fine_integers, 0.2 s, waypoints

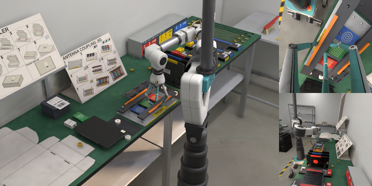R 310 -246 50, 3 -1 -100, 97 -24 4, 42, tips 0 -35 199, 20 13 198, -21 12 198. Base. Camera -357 1533 1368, 33 -77 -55, -92 -39 0
30973,-24601,5026,24516,19172,329,4249,0,-3481,19876,1980,1313,19809,-2096,1245,19832,0,0,0

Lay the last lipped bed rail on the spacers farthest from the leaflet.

30904,-24598,4815,24534,19144,366,2753,-100,-1811,19569,2109,262,19716,-1746,218,19627,-2,22,2
